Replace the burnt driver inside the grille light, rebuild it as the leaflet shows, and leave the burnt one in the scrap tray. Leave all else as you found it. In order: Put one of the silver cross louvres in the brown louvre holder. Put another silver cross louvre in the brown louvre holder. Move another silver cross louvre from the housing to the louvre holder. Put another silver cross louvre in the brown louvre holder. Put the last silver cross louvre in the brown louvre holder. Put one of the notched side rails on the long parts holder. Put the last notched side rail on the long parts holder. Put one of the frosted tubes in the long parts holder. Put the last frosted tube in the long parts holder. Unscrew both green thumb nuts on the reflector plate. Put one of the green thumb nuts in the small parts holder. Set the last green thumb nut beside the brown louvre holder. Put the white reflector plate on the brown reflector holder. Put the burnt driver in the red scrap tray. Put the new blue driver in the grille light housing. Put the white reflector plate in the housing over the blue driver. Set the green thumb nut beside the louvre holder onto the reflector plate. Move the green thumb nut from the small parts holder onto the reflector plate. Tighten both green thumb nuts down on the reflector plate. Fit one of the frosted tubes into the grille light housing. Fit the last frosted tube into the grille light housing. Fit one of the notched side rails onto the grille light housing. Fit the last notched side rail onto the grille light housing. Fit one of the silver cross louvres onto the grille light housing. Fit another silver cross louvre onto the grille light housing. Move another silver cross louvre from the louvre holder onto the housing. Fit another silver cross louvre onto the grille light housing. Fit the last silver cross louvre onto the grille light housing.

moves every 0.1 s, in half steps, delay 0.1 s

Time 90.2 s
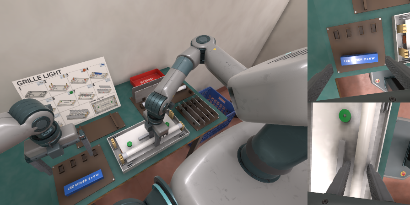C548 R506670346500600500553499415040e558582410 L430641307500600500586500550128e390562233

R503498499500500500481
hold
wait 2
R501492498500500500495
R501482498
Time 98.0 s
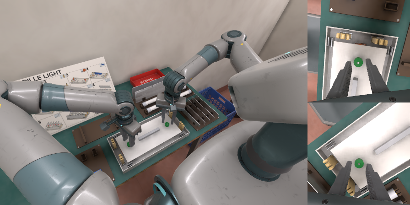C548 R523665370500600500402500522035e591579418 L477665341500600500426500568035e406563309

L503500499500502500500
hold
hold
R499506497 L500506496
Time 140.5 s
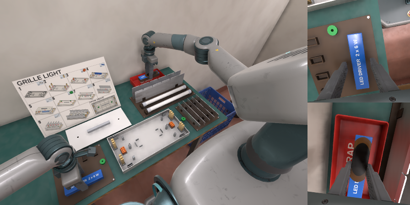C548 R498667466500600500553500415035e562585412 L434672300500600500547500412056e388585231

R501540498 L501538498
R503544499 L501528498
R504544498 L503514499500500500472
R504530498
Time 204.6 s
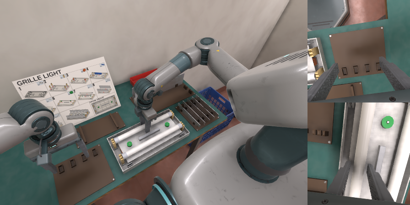C548 R494670365500600500553500415040e563586412 L430641307500600500415500447099e390563233

hold
hold
R503486499
R503470499
R501450498
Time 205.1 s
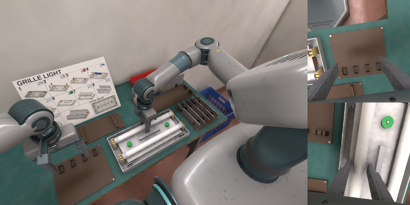C548 R494668365500600500553500415040e563585412 L430641307500600500415500447099e390563233

R503440499
R504444509
R510452522500500500482
R518466548
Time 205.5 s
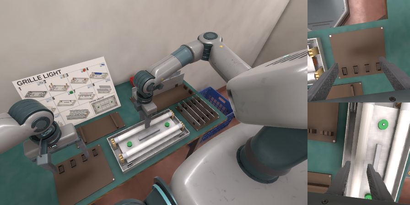C548 R494659367500600500553500415026e565579413 L430641307500600500415500447099e390563233

R526472571
R530478594e572484516
R537482610
R539486620
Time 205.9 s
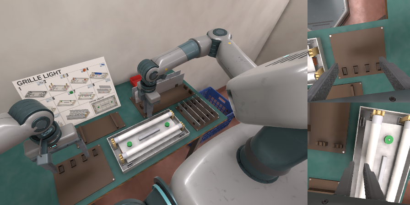C548 R499655382500600500553500415022e577576415 L430641307500600500415500447099e390564233

R539488623
R539488623
R542490622
R542490622
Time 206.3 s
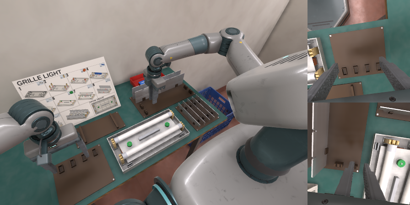C548 R506653403500600499553500415022e590576417 L430641307500600500415500447099e390564233

R541492624
R539494623
R540496621e530504501
R537498610e521502500
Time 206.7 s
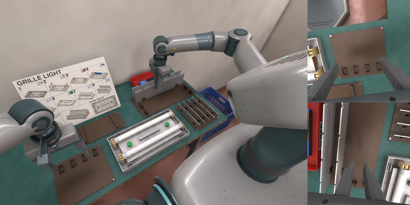C548 R513652425500600499553499415022e597578418 L430641307500600500415500447099e390564233

R532498595e512500500
R524500570
R517498547
R509498524
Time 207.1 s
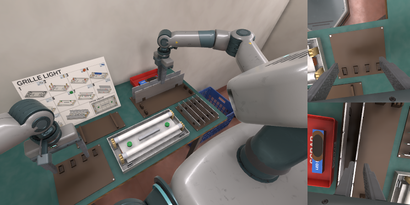C548 R517652439500600499553499415022e600578417 L430641307500600500415500447099e390564233

hold
hold
hold
R501508498
R501518498502498501500
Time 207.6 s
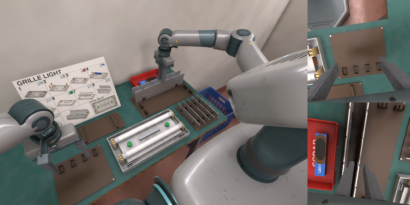C548 R518652441500600500553500415022e600578417 L430641307500600500415500447099e390564233

R501530498
R501534498
R501538498500500500500
R501536498
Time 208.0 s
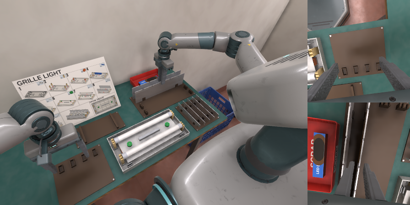C548 R517658441500600500553501415022e599581418 L430641307500600500415500447099e390564233

R503526499
R503514499
R503504499
hold
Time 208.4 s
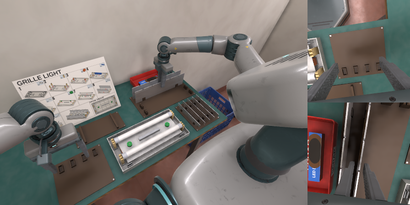C548 R517662441500600500553500415022e599583418 L430641307500600500415500447099e390564233

R501498498500500500478
hold
hold
hold
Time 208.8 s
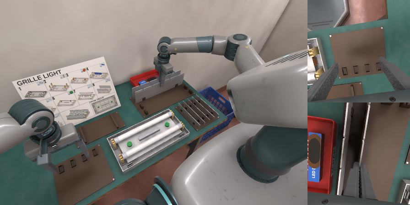C548 R517662440500600500553500415003e599583418 L430641307500600500415500447099e390564233

hold
R503486499
R503472499
R503452499
R502442497
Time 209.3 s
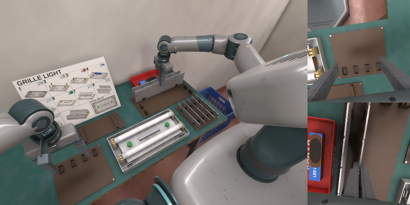C548 R518659441500600500553500415003e599581418 L430641307500600500415500447099e390564233

R500444488
R499454474
R499466451
R498472425
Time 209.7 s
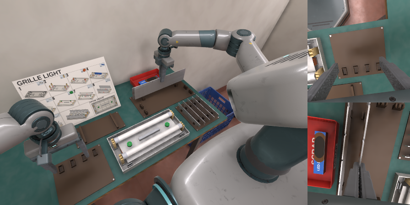C548 R517651437500600500553500415003e600577417 L430641307500600500415500447099e390564233

R497476398
R495480381e501482498
R494484371e494482499
R494486369e480478498
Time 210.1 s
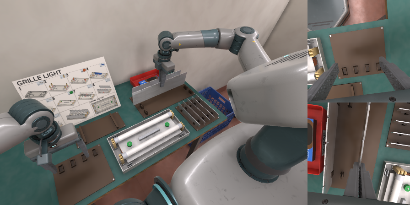C548 R516647418500600501553501415003e601574417 L430641307500600500415500447099e390563233

R495488367
R495488367
R495488367
R495488367
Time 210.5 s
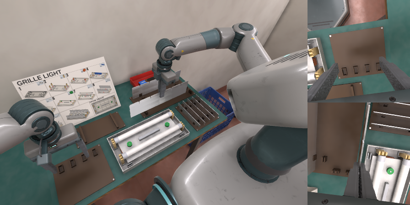C548 R514645395500600501553501415003e596570417 L430641307500600500415500447099e390563233

R495490367
R496492368
R495492370e424478488
R495494370
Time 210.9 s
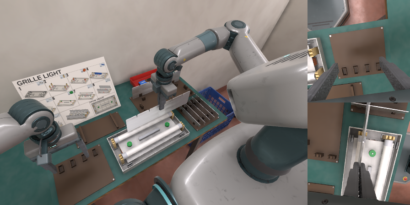C548 R513644371500600501553501415003e585567415 L430641307500600500415500447099e390563233

R495494367
R495498370
R495502381
R497508398
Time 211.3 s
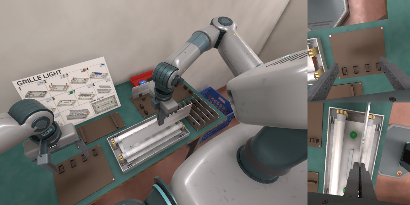C548 R512644349500600501553501415003e567564411 L430641307500600500415500447099e390563233

R499518423
R500530449
R502536473
R502538489e483524497
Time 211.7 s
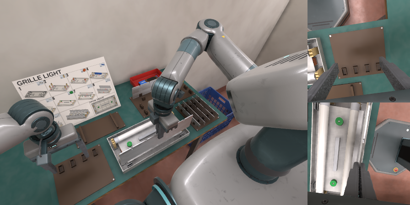C548 R511648338500600500553500415003e556567408 L430641307500600500415500447099e390563233

R502532497e491520499
R503524499
R503514499
hold
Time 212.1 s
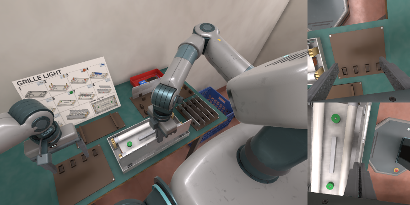C548 R511653338500600500553500415003e555570408 L430641307500600500415500447099e390563233

R503500499
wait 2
R503504499
R503510499
R503518499500502500500
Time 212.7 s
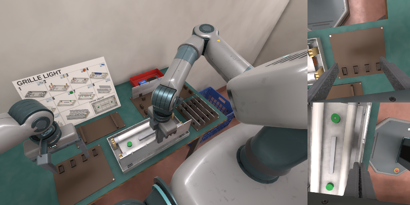C548 R511655338500600500553500415003e555571408 L430641307500600500415500447099e390563233

R503520499
R503522499
R503524499
R503524499
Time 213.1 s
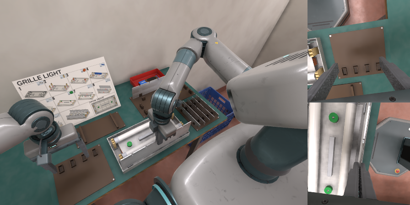C548 R511659338500600500553500415003e554574408 L430641307500600500415500447099e390563233

R503522499
R503516499
R501512498500500500519
hold
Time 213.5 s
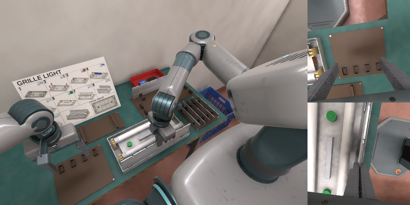C548 R511662338500600500553500415020e554577408 L430641307500600500415500447099e390563233

hold
hold
R503496499
R503484499
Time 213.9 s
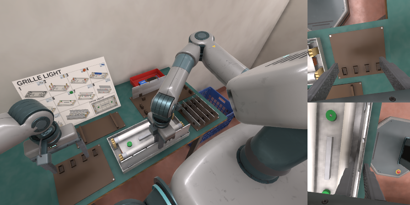C548 R511663338500600500553500415022e554578408 L430641307500600500415500447099e390563233

R503468499
R503450499
R503440502
R503444511
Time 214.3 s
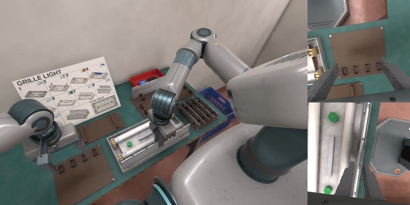C548 R511655338500600500553500415022e555572408 L430641307500600500415500447099e390563233

R502458524
R502472548e549478515
R502482571
R503488597
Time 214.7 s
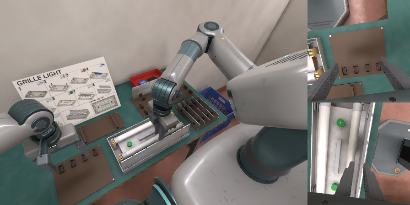C548 R511649345500600500553500415022e563567411 L430641307500600500415500447099e390563233

R503494613
R504498623
R505502626
R504502628e581510515
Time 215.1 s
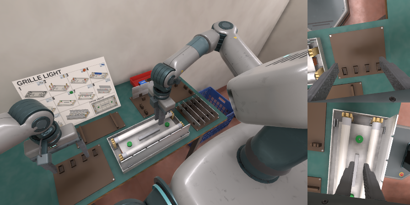C548 R511649366500600500553500415022e579570415 L430641307500600500415500447099e390563233

R504502628e568510510
R502502627e560508508
R503502625
R503504625
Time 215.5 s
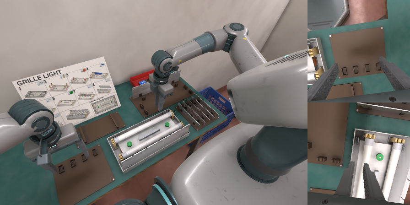C548 R511650389500600499553499415022e591572417 L430641307500600500415500447099e390564233

R505504626
R504504628
R502504627
R502504627e506510501
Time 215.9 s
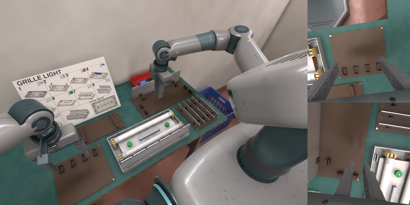C548 R512651411500600499553499415022e596574417 L430641307500600500415500447099e390564233

R502504627e497508501
R502504627e493508500
R502504624
R502502612
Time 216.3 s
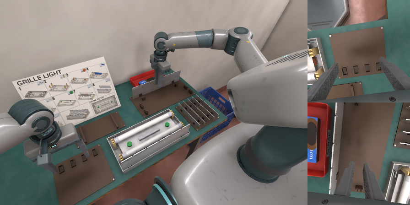C548 R512652433500600499553499415022e595576417 L430641307500600500415500447099e390563233

R503502597
R501500573
R500500547
R500500523
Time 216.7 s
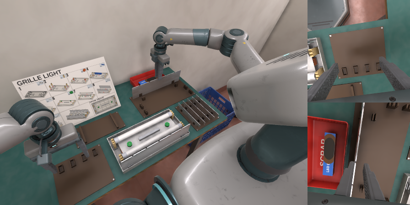C548 R512652448500600499553499415022e592578417 L430641307500600500415500447099e390563233

hold
hold
hold
R502508497
R502518497
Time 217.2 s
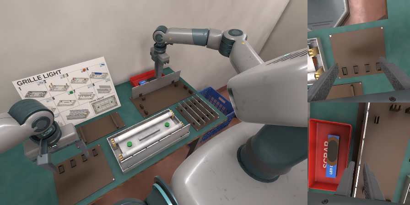C548 R512652449500600500553500415022e591578417 L430641307500600500415500447099e390563233

R502528497
R503534499
R503536499
R501536498
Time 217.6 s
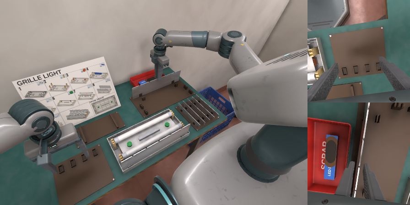C548 R512658449500600500553500415022e591581418 L430641307500600500415500447099e390563233

R501526498
R501514498
R503504499
hold
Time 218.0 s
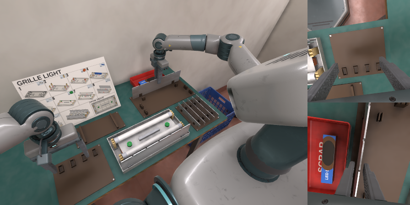C548 R512662449500600500553500415022e591583418 L430641307500600500415500447099e390563233

R503500499502498501478
hold
hold
hold
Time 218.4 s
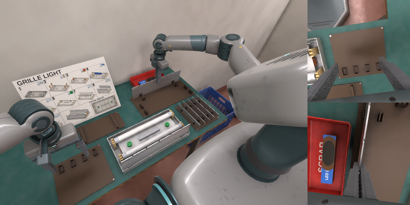C548 R512662449500600501553501415003e591583418 L430641307500600500415500447099e390563233

R502496497
R502484497498500499500
R502470497
R502452497
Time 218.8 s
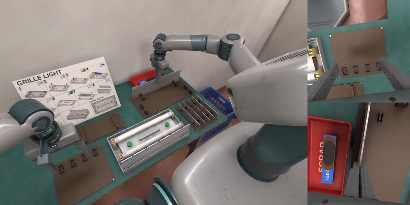C548 R512661449500600501553501415003e591582418 L430641307500600500415500447099e390563233

R503442495
R501448487
R496458475
R488474453
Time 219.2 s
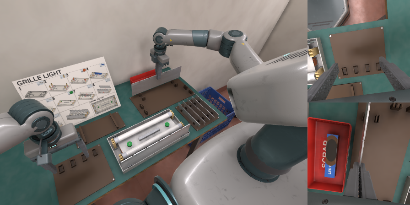C548 R512652447500600501553500415003e592578417 L430641307500600500415500447099e390563233

R479484430
R472492405e488484497
R467494386499500502500
R466496376
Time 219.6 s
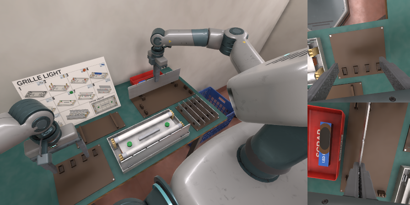C548 R507651432500600501553501415003e591575417 L430641307500600500415500447099e390563233

R465500373
R464502375
R464502375
R464502375
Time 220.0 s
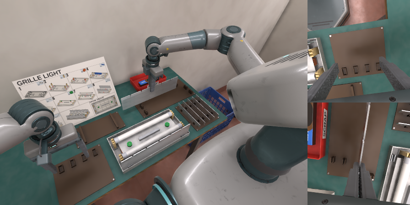C548 R500651410500600501553501415003e585574416 L430641307500600500415500447099e390563233

R464504375
R464504375
R467506379
R471506388e433496484
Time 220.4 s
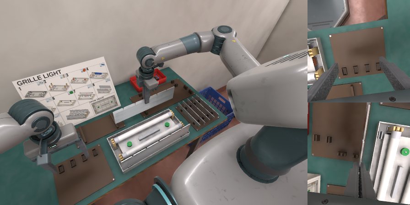C548 R494652389500600501553501415003e574574415 L430641307500600500415500447099e390563233

R474506401
R481504429
R489504452
R496502475
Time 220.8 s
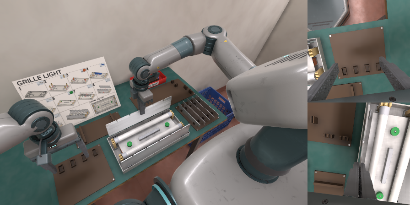C548 R489653374500600501553501415003e565573412 L430641307500600500415500447099e390563233

hold
hold
hold
R500504500
R500510500501500498500
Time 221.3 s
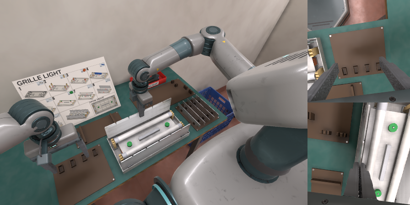C548 R489654373500600500553500415003e564573412 L430641307500600500415500447099e390563233

R501518498
R503522499
R503524499
R503522499
